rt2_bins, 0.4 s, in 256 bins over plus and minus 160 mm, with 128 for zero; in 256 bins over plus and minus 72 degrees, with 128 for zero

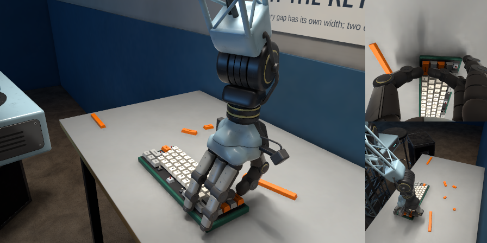R 458 -319 36, 0 0 -100, -99 13 0, 8, tips 0 -18 158, 30 97 176, 0 13 160, -30 95 176. Camera 46 -631 437, 59 69 -42, 76 -65 1

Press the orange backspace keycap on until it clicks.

0 128 128 130 128 128 128 234 128 127 128 128 146 117 128 130 128 128 147 116
